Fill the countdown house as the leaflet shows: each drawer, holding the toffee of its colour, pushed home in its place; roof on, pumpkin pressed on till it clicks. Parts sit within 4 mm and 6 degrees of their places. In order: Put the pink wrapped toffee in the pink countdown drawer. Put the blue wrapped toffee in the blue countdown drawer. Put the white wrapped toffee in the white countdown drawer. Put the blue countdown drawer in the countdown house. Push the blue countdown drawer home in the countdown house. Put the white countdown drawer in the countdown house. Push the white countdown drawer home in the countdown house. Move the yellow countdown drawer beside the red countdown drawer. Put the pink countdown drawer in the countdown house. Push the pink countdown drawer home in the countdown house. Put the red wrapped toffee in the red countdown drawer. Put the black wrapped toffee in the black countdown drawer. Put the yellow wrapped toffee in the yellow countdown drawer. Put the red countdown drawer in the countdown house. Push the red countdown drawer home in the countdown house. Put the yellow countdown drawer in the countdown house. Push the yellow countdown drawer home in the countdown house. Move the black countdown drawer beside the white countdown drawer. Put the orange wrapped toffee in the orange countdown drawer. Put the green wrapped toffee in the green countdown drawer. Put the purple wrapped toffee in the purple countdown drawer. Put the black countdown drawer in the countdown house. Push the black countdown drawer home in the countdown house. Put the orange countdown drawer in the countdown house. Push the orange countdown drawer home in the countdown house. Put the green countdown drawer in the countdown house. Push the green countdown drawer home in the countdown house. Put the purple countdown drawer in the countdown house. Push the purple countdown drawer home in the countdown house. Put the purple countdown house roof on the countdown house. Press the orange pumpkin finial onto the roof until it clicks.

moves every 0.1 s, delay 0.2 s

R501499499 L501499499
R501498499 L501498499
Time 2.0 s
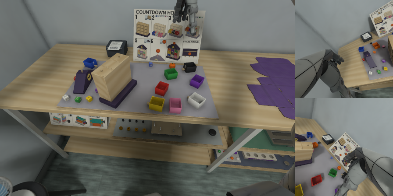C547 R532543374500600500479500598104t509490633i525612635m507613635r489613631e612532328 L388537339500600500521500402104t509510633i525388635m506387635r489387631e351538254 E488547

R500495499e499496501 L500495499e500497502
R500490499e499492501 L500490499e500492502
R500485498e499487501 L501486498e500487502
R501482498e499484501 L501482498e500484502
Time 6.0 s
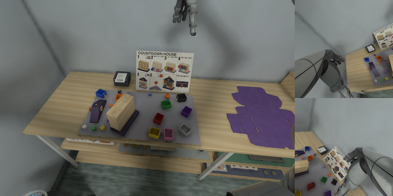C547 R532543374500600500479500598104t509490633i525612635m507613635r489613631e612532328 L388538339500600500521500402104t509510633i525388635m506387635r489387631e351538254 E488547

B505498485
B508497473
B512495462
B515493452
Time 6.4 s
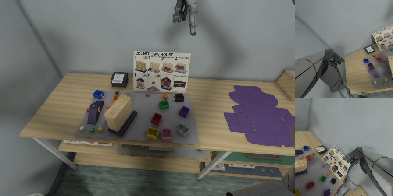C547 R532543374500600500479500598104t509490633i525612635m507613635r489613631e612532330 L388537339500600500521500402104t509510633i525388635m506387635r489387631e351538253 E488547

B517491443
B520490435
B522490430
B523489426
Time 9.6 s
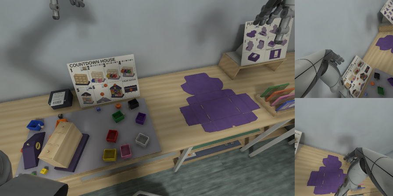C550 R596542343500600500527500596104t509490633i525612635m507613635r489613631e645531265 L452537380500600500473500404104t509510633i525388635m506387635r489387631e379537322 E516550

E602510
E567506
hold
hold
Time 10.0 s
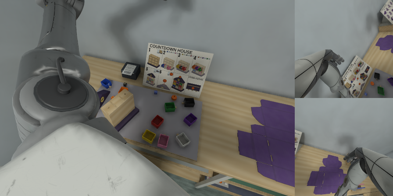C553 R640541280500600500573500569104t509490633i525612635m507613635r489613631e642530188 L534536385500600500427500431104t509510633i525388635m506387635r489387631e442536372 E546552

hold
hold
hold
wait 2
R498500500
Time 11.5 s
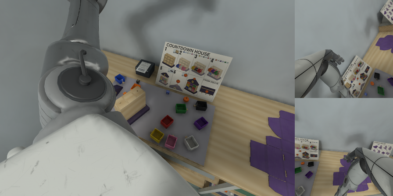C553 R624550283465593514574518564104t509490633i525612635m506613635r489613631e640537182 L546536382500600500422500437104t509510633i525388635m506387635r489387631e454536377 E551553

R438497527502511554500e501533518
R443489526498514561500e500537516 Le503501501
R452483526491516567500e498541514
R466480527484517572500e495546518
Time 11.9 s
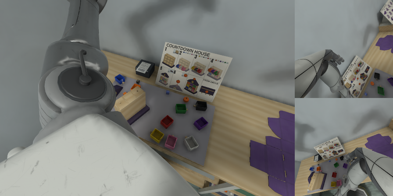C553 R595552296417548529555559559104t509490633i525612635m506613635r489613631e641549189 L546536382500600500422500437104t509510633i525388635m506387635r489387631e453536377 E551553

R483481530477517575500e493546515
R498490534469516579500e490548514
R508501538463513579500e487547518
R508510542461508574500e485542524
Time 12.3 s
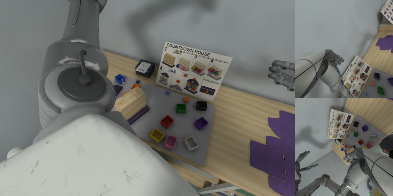C553 R580540310422465551481592534104t509490633i525612635m506613635r489613631e639565196 L546535382500600500422500437104t509510633i525388635m506387635r489387631e454536376 E551553

R500518545463503566500e485533530
R491528549461500562500e485525534
R492538551459502557500e485519534
R504540550459510548500
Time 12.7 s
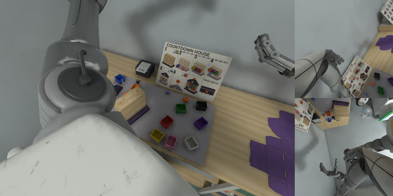C553 R585541328479449583410543504104t509490633i525612635m506613635r489613631e634581206 L546536382500600500422500437104t509510633i525388635m506387635r489387631e454536377 E551553

R516540543461516538500
R519541533463517531500e492501522
R514545522464517527500e492500521
R504549513464515525500e491499522
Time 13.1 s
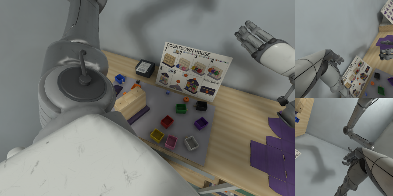C553 R589562353513510599409462516104t509490633i525612635m506613635r489613631e629586219 L546536382500600500422500437104t509510633i525388635m506387635r489387631e454536376 E551553

R497548505465513522500e491498522
R491546497466512519500e492497521
R486543490467510516500e493496519
R484538485469508514500e493495518
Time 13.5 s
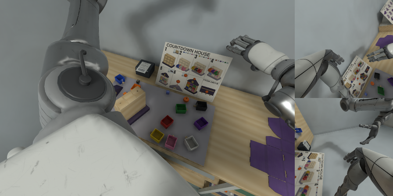C553 R592585360518564575435451558104t509490633i525612635m506613635r489613631e625586228 L546536382500600500422500437104t509510633i525388635m506387635r489387631e454536376 E551553

R483531482472507511500e493494517
R484525480475506508500e494494515
R484520480478504506500e494496513
R486515482482503505500e494497512
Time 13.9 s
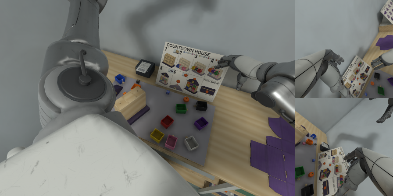C553 R585604353508593535453472584104t509490633i525612635m506613635r489613631e622585235 L547536382500600500422500437104t509510633i525388635m506387635r489387631e454536376 E551553

R489511484485503504500e495497510 L500499498
R492507487489502503500e497497507
R495504490493501501500e497498506
R497501494496500500500
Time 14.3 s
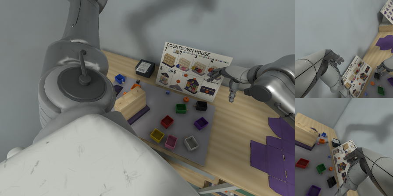C553 R579612345501600507459494591104t509490633i525612635m506613635r489613631e620584239 L547536382500600500422500437104t509510633i525388635m506387635r489387631e454536376 E551553

hold
hold
hold
hold
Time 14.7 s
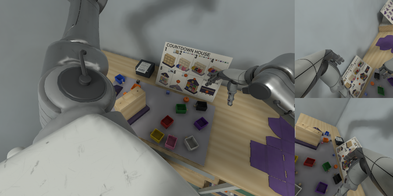C553 R577614342500600500460500592104t509490633i525612635m506613635r489613631e620584240 L547536382500600500422500437104t509510633i525388635m506387635r489387631e454536376 E551553

R500499498
R500498497
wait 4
Li498500500m499513500r500505501
Li495500500m499542489r499529498
Li493500500m499560463r499563474
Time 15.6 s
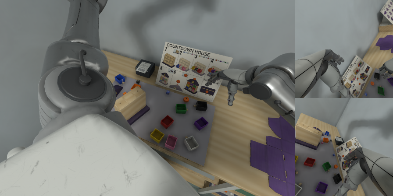C553 R577613342500600500460500592104t509490633i525612635m506613635r489613631e620584240 L547536382500600500422500437104t509510633i525388635m506387635r489387631e454536376 E551553

Li494500500m501549448r501563447
Li496500500m501524457r504536447
Lm501506480r503509468
Lm501501494r499500489
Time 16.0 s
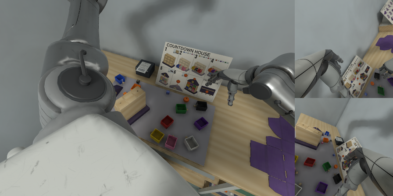C553 R577613342500600500460500592104t509490633i525612635m506613635r489613631e620584240 L547536382500600500422500437076t509510633i518388635m505447602r487448607e454536376 E551553

Lm500500498r500500494
R502499495 L498502498t501495501i500503501m500500499r500500496
R507499489 L495509499500502500500t501492501i500506501
R514498480 L491519499500505500500t502490500i500509500
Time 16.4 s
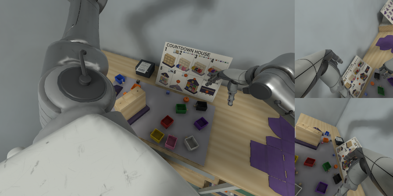C553 R577613342500600500460500592104t509490633i525612635m506613635r489613631e620584240 L547536382500600500422500437073t509510633i516390635m507453581r489457574e454536376 E551553

R524497468 L485533500500507500500t502490500i500510500
R532496458 L480544502500509500500t502490500i500509500
R536496454 L477549503500510500500t502490500i500510500
R538496452 L476551503500511500500t502489500i500511500
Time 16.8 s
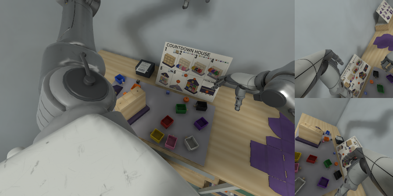C553 R583613334500600500460500592104t509490633i525612635m506613635r489613631e624584231 L543545382500600500418500443057t510499634i517400636m507453580r489457571e445539374 E551553

R539496452499500501500 L475553504500511500500t502489500i500510499e459508481
R538496452 L475554504500511500500t502490500i500509500e467514483
R538496452 L476554504500511500500t502491500i500510500
R539496453 L476554503500510500500t501492500i499506500
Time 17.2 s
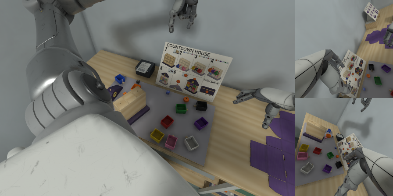C553 R600611314500600501460499592104t509490633i525612635m506613635r489613631e633583209 L533568385500600500410500457038t513486634i517412636m507453580r489457571e425542367 E551553

R539496452 L475555503500510501500t501494500i500505500
R538496453 L475554503500511501500t499502500i500503500
R537496454 L475554503500511501500t500492498i502515497m500500498r500500498
R532497460 L475553504500511501500t500501500i500502500m500499500r499500500
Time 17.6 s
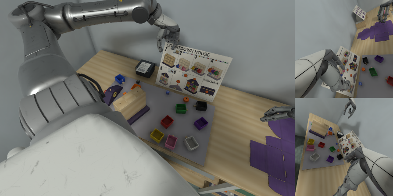C553 R616610294500600501460499592104t509490633i525612635m506613635r489613631e636579186 L523592388500600500404501473023t514476634i516421635m507453580r489457571e413554360 E551553

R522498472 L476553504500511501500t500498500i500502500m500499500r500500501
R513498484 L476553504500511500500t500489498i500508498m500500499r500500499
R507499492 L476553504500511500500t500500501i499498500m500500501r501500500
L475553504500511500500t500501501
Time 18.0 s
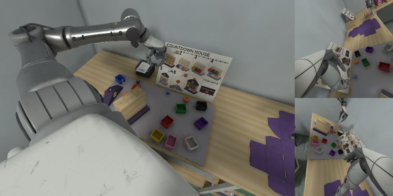C553 R630609278500600501460499592104t509490633i525612635m506613635r489613631e635574170 L512616390500600500401500490019t514475634i517426635m507453580r489457571e406566354 E551553

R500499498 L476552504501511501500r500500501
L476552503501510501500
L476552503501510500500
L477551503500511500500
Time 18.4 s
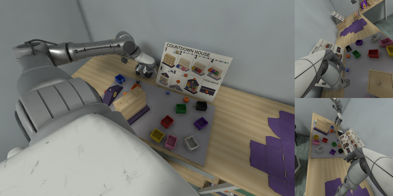C553 R631609276500600500460500592104t509490633i525612635m506613635r489613631e635573167 L501640392500600500400500507018t515473634i516425635m507453581r490457571e404576349 E551553

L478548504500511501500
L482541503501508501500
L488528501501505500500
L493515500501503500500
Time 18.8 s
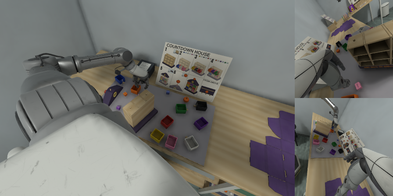C553 R631609276500600500460500592104t509490633i525612635m506613635r489613631e635573168 L491663394500600499403500523019t515474634i516425635m507452581r489457571e407588346 E551553

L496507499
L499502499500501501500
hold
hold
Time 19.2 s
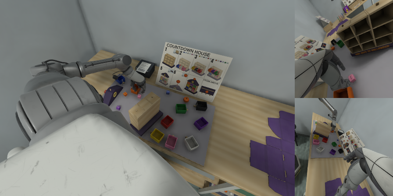C553 R631609275500600500460500592104t509490633i525612635m506613635r489613631e635573168 L488672395501600500404500528019t515474634i516425635m507452581r489457571e408593345 E551553

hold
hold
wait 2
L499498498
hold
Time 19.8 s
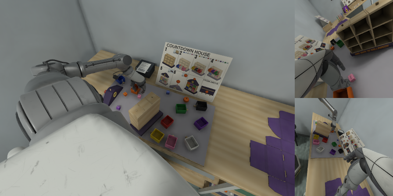C553 R631609276500600500460500592104t509490633i525612635m506613635r489613631e635573168 L488673395500600500404500529019t515474634i516425635m507452581r489457571e409593345 E551553

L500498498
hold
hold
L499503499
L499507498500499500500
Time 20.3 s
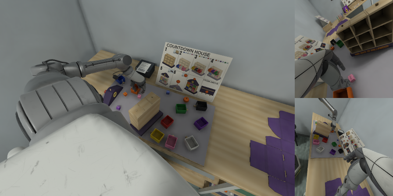C553 R631609276500600500460500592104t509490633i525612635m506613635r489613631e635573168 L488672395500600500404500528019t515474634i516425635m507452581r489457571e409592345 E551553

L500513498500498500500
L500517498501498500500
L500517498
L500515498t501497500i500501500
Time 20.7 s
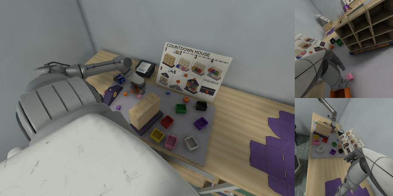C553 R631609276500600500460500592104t509490633i525612635m506613635r489613631e635573168 L487677395500600500404500527019t515474634i516425635m507452581r489457571e409595345 E551553

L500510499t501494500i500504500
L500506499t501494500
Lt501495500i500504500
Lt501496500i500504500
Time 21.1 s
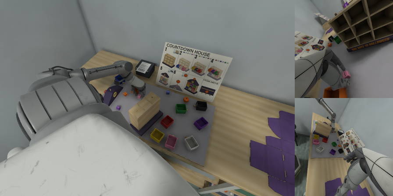C553 R631609276500600500460500592104t509490633i525612635m506613635r489613631e635573168 L487683395500600500403500526014t515470634i516427635m507453581r489457571e411599343 E551553

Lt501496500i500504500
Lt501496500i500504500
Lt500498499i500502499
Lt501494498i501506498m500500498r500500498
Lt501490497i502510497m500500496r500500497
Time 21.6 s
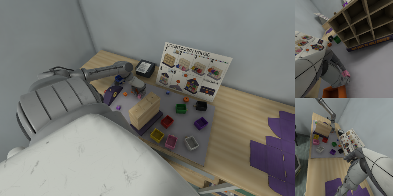C553 R631609276500600500460500592104t509490633i525612635m506613635r489613631e635573168 L488684395500600500403500526008t516466635i516430636m507453581r489457571e412599343 E551553

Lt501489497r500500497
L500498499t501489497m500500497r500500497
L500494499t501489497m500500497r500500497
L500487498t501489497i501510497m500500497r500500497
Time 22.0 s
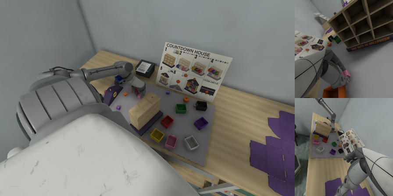C553 R631609276500600500460500592104t509490633i525612635m506613635r489613631e635573168 L487684394500600500403500526007t516465634i517431635m507452577r489457569e412599343 E551553

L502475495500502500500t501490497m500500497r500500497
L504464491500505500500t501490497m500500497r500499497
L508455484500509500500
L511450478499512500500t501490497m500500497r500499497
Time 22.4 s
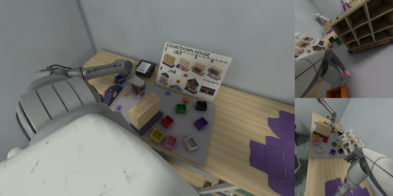C553 R631609275500600500460500592104t509490633i525612635m506613635r489613631e635573167 L488678394500600500404500527007t516465634i517431635m507452574r489457565e410596344 E551553

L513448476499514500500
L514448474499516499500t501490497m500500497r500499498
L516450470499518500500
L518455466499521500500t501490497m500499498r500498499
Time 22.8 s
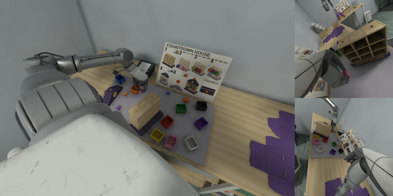C553 R631609276500600500460500592104t509490633i525612635m506613635r489613631e635573168 L492657386500600501410499543007t516465634i517431635m507452571r489455562e405584347 E551553

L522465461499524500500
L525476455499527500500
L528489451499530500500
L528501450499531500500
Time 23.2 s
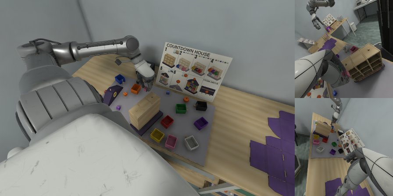C553 R631609276500600500460500592104t509490633i525612635m506613635r489613631e635573168 L501639371500600501427499569007t516465634i517431635m507451568r489453560e408575352 E551553

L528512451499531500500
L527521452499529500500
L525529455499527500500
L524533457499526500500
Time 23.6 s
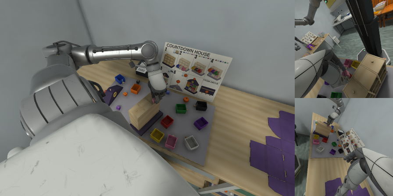C553 R631609276500600500460500592104t509490633i525612635m506613635r489613631e635573168 L512639350500600501465499594007t516465634i517431635m507451568r489453560e422584359 E551553

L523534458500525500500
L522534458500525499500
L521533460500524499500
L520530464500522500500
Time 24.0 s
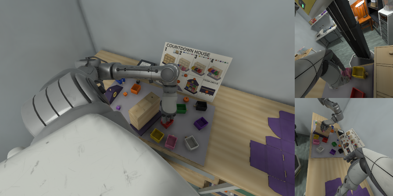C553 R631609275500600500460500592104t509490633i525612635m506613635r489613631e635573168 L523653331499600500505500600007t516465634i517431635m507451568r489453560e442601360 E551553

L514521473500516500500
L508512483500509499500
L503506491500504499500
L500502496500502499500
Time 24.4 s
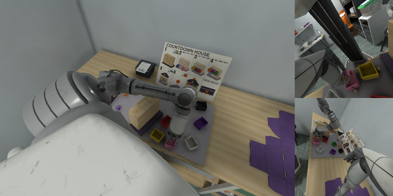C553 R631609275500600500460500592104t509490633i525612635m506613635r489613631e634573168 L531666316499600500537500593007t516465634i517431635m507451568r489453560e460613356 E551553

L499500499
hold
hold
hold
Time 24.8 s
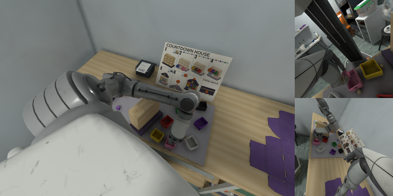C553 R631609275500600500460500592104t509490633i525612635m506613635r489613631e635573168 L533668314500600500541500591007t516465634i517431635m507451568r489453560e463614355 E551553

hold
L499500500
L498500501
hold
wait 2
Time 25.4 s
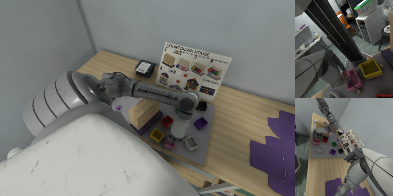C553 R631609275500600500460500592104t509490633i525612635m506613635r489613631e635573168 L532668314500600500541500591007t516465634i517431635m507451568r489453560e462614355 E551553

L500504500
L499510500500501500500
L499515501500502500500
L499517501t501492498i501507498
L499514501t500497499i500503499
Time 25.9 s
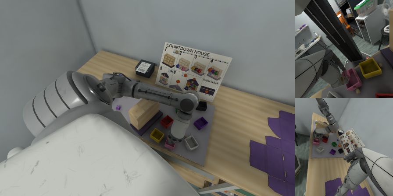C553 R631609275500600500460500592104t509490633i525612635m506613635r489613631e635573168 L532671315500600500541500591007t516465634i517431635m507451568r489453560e462615354 E551553

L499508500t500501500i500499500
Le502505497
L499500499t500501500i500499500
Lt500501500
